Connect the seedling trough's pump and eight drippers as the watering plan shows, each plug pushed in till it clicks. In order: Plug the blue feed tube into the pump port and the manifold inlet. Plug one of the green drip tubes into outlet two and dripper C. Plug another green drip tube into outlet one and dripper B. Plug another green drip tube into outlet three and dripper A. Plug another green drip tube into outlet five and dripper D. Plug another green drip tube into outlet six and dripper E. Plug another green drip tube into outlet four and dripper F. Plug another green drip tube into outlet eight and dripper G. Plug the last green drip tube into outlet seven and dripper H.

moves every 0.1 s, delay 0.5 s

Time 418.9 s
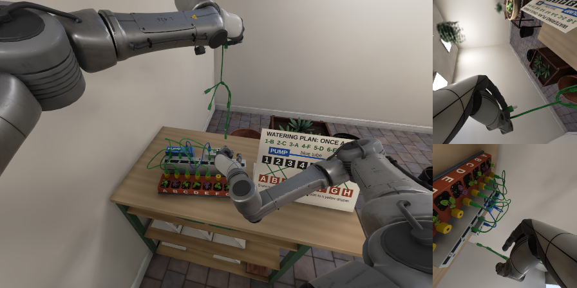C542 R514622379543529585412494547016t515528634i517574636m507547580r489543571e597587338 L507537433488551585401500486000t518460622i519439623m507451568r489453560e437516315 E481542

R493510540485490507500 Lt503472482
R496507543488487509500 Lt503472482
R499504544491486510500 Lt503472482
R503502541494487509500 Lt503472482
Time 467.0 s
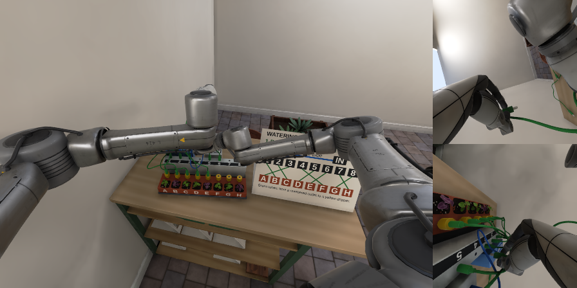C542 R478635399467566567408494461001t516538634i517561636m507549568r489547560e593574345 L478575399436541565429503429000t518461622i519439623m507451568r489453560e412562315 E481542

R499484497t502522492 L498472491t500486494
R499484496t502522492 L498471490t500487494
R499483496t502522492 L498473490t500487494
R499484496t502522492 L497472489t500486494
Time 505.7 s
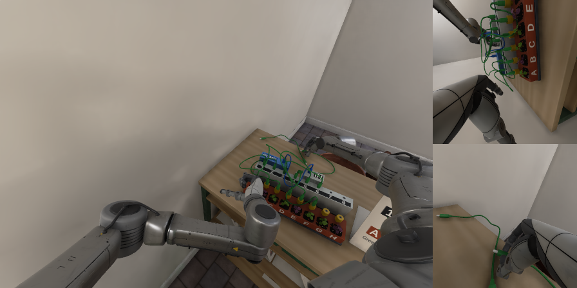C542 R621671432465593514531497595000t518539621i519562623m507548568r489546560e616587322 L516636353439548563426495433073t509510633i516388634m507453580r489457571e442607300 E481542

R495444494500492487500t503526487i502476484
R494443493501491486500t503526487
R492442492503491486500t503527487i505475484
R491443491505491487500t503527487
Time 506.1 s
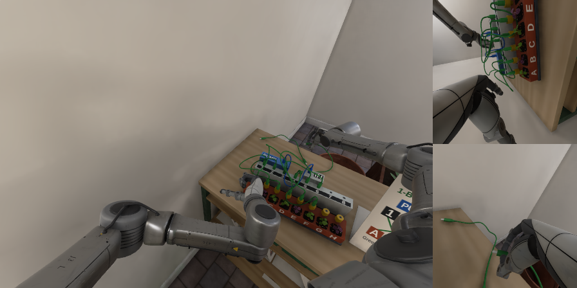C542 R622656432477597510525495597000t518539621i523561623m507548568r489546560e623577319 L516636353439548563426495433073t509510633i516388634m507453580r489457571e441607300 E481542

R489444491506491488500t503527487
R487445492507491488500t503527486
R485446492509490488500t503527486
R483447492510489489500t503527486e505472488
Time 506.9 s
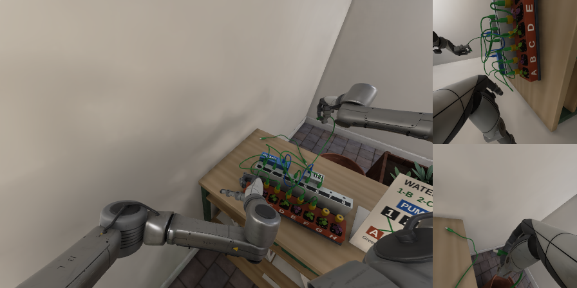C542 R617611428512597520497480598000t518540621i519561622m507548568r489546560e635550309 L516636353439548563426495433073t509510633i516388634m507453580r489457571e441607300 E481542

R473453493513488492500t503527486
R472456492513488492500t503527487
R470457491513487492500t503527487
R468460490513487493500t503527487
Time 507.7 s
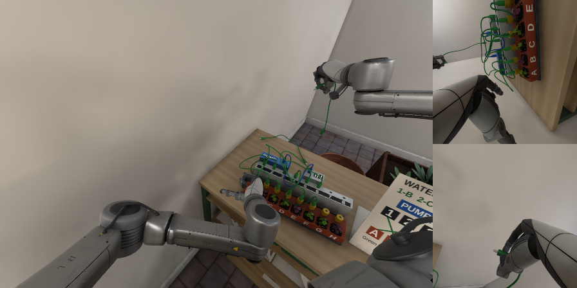C542 R599571424524578558460454579000t518540621i519561623m507548568r489546560e637529298 L516636353439548563426495433073t509510633i516388634m507453580r489457571e442607301 E481542

R462472485511486492500t503527486
R461475484510485492500t503527486
R460478483510485491500t503527486
R461480482509485491500t503527486
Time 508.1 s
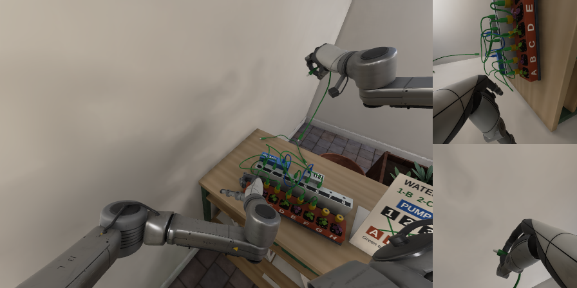C542 R584555420520563575441447561000t518540621i519561623m507548568r489546560e636522295 L516636353439548563426495433073t509510633i516388634m507453580r489457571e442607301 E481542

R461484481508484490500t503527486
R462487480507484490500t503527486
R463490479506484490500t503527486
R466493479505484490500t503527486
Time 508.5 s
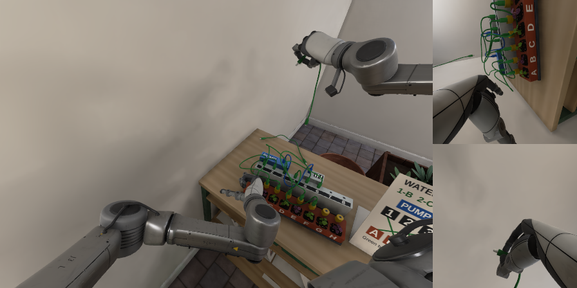C542 R569544415511549587424447539000t518540621i519561623m507548568r489546560e636518294 L516636353439548563426495433073t509510633i516388634m507453580r489457571e442607301 E481542

R468496480505484489500t503527486
R472500481504484489500t503527486
R474502481503483489500t503527486e502539517
R478504482501483490500t503527486e500543519
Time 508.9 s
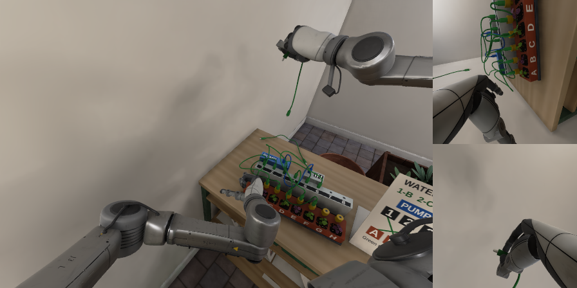C542 R552538407498538592412456516000t518540621i519561623m507548568r489546560e636521295 L516636353439548563426495433073t509510633i516388634m507453580r489457571e442607301 E481542

R482505484501483490500t503527486e498538518
R486506485501485490500t503527486e496531516
R489506486500486491500t503527486e495523514
R492506489500489492500t503527486e495518512
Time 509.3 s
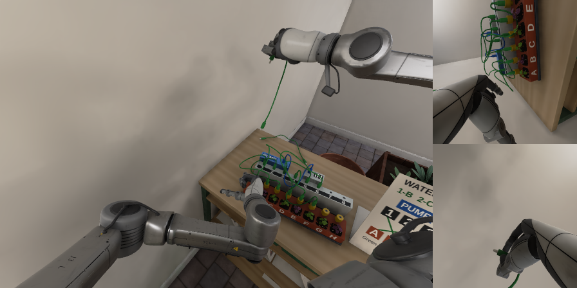C542 R540537399483534593405471493000t518540621i519561623m507548568r489546560e637528299 L516636353439548563426495433073t509510633i516388634m507453580r489457571e442607301 E481542

R494505491500491494500t503527486e496513509
R496505493500492494500t502525487i505477485e495510509
R498504494499492495500t502520491i504481489m500501499r500501499
R499503495499495497500t501514494i503486493m500501498
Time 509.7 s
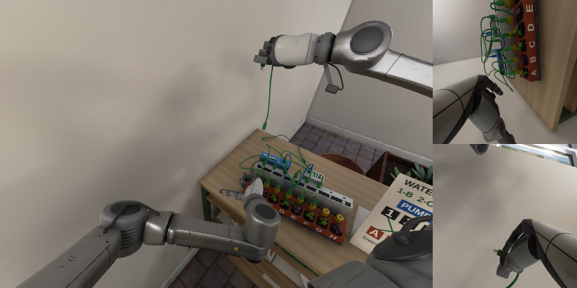C542 R532540393468535588405485471000t518540621i519561623m507548568r489546560e636541304 L516636353439548563426495433073t509510633i516388634m507453580r489457571e442607300 E481542

Rt500512496i502489495m500500499
Rt500512495
Rt501512495m500500501r500500501
Rt501512495m500500501
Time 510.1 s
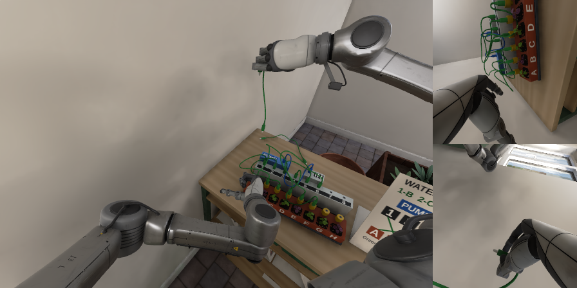C542 R530543390460539583409494459000t518540621i519561623m507548568r489546560e635546308 L516636353439548563426495433073t509510633i516388634m507453580r489457571e442607301 E481542

Rt500512495
R500499499t500512495
Rt500512495
Rt500512495r500499500
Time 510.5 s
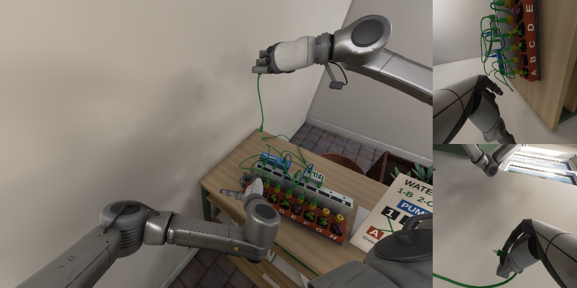C542 R530544389458540581410495456000t518540621i519562624m507549566r489547559e635547309 L516636353439548563426495433073t509510633i516388634m507453580r489457571e442607301 E481542

R499499498t500512495
Rt500512495
Rt500512496
Rt500512496
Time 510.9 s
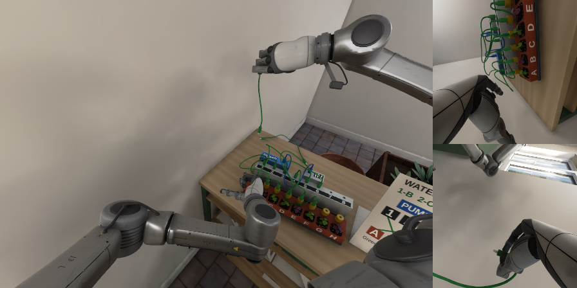C542 R530544389458540581410495456000t518540621i519562624m507549567r489547560e635547309 L516636353439548563426495433073t509510633i516388634m507453580r489457571e442607301 E481542

R500499498t500512495i502488493
Rt500512495
Rt500512495
Rt500512496
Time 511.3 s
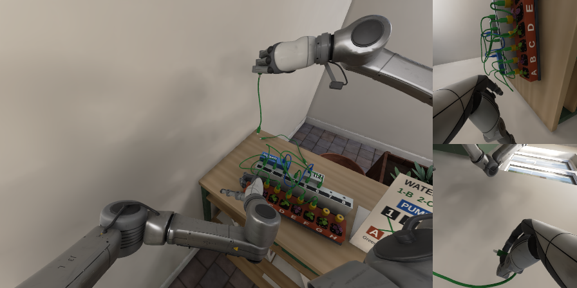C542 R530544389458540581410495456000t518539621i519562624m507549567r489546560e635547309 L516636353439548563426495433073t509510633i516388634m507453580r489457571e442607301 E481542

Rt500512496
Rt500512496
Rt500512496
Rt500512495
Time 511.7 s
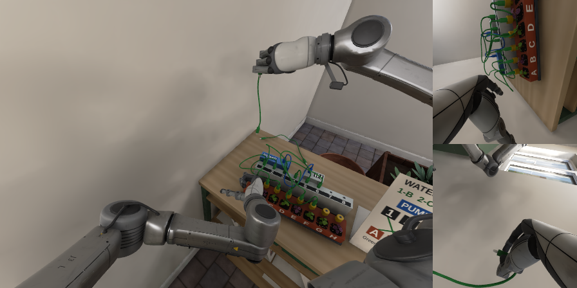C542 R530544389458540581410495456000t518539621i519562623m507549567r489546560e635547309 L516636353439548563426495433073t509510633i516388634m507453580r489457571e442607301 E481542

Rt500512495
Rt500512495
Rt500512496
Rt500512496
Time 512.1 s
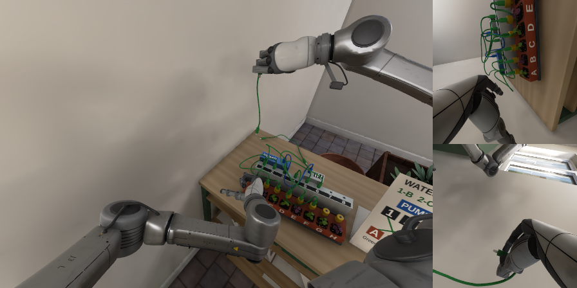C542 R530544389458540581410495456000t518539622i519562623m507549567r489546560e635547309 L516636353439548563426495433073t509510633i516388634m507453580r489457571e442607301 E481542

Rt500512496
Rt500512495
Rt500512495
Rt500512495
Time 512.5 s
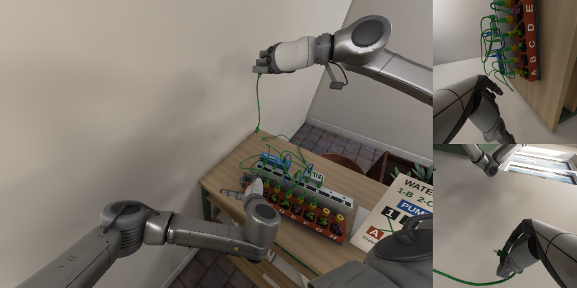C542 R530544389458540581410495456000t518539621i519562623m507549567r489546560e635547309 L516636353439548563426495433073t509510633i516388634m507453580r489457571e442607301 E481542

Rt500512496
Rt500512496
Rt500512496
Rt500512495
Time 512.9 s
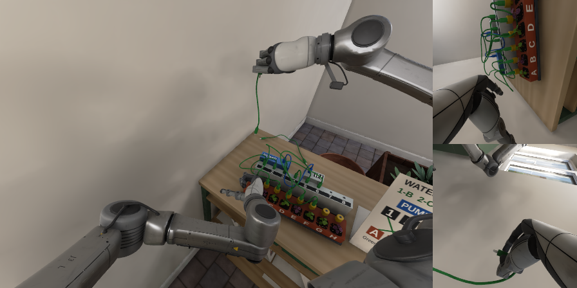C542 R530544389458540581410495456000t518539621i519562623m507549567r489546560e635547309 L516636353439548563426495433073t509510633i516388634m507453580r489457571e442607301 E481542

Rt500512495
Rt500512495
Rt500512496
Rt500512496
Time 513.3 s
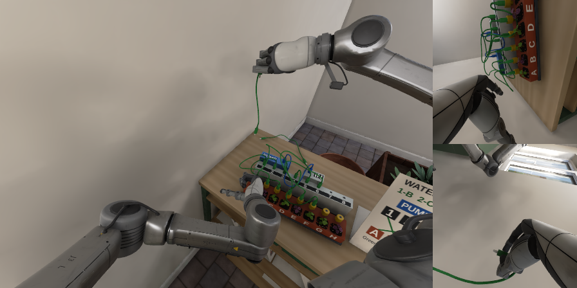C542 R530544389458540581410495456000t518539622i519562623m507549567r489546560e635547309 L516636353439548563426495433073t509510633i516388634m507453580r489457571e442607301 E481542

Rt500512496
Rt500512495
Rt500512495
Rt500512495
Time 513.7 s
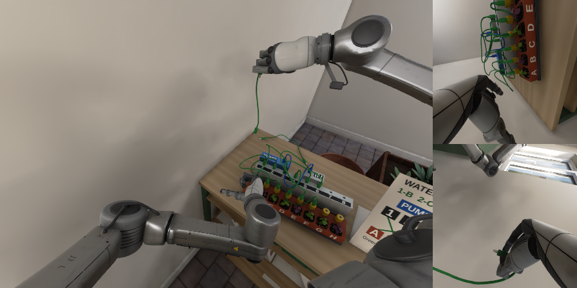C542 R530544389458540581410495456000t518539621i519562623m507549567r489546560e635547309 L516636353439548563426495433073t509510633i516388634m507453580r489457571e442607301 E481542

Rt500512496
Rt500511496
Rt500511496
Rt500512495
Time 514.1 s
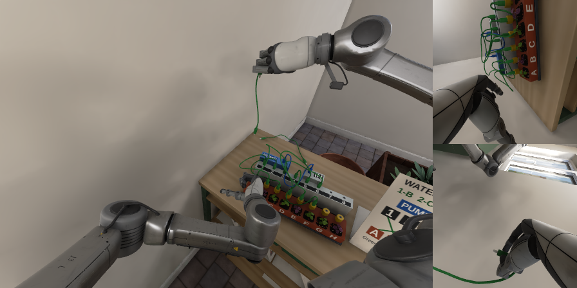C542 R530544389458540581410495456000t518539621i519562623m507549567r489546560e635547309 L516636353439548563426495433073t509510633i516388634m507453580r489457571e442607301 E481542

Rt500512495
Rt500512495
Rt500511496
Rt500511496
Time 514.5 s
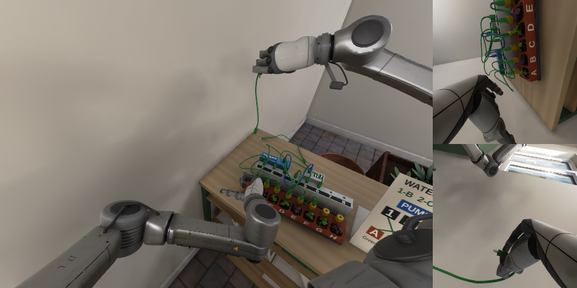C542 R530544389458540581410495456000t518539622i519562623m507549567r489546560e635547309 L516636353439548563426495433073t509510633i516388634m507453580r489457571e442607301 E481542

Rt499511496
Rt499512496
Rt499512496
Rt499512495
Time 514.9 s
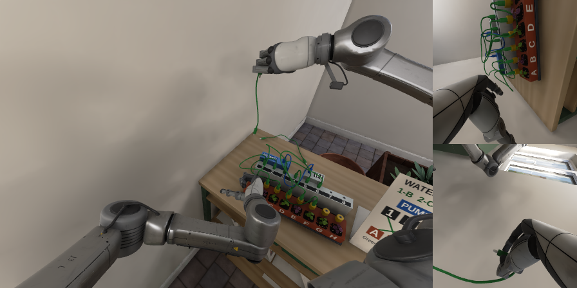C542 R530544389458540581410495456000t518539621i519562623m507549567r489546560e635547309 L516636353439548563426495433073t509510633i516388634m507453580r489457571e442607301 E481542

Rt499512495
Rt499512495
Rt499511496
Rt499511496
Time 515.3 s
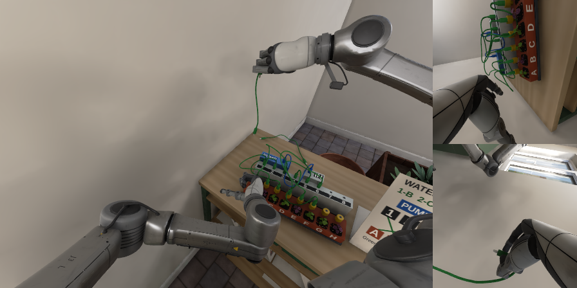C542 R530544389458540581410495456000t518539622i519562623m507549567r489546560e635547309 L516636353439548563426495433073t509510633i516388634m507453580r489457571e442607301 E481542

Rt499511496
Rt499512496 B500499499
Rt499512496 B499495490
Rt499512495 B498488475
